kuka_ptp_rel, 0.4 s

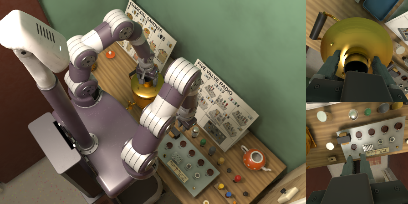R joints -10 38 -7 143 0 6 10, 330 -141 280, -1 0 -100, 0 -100 0, 18. L joints -3 15 52 98 -1 16 30, 370 173 237, 1 0 -100, 44 -90 0, 76. Torso joints 882. Base. Camera -80 -465 1483, 28 37 -88, 78 -62 -2

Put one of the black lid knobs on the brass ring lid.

R: PTP_REL {A1 5.60, A2 1.41, A3 0.60, A4 -1.08, A5 0.13, A6 -0.84, A7 -2.47}
R: GRIP(62.9)
L: PTP_REL {A1 0.24, A2 -4.68, A3 -2.39, A4 2.86, A5 0.11, A6 4.21, A7 -0.36}
SET_torso({t1 -2.8})
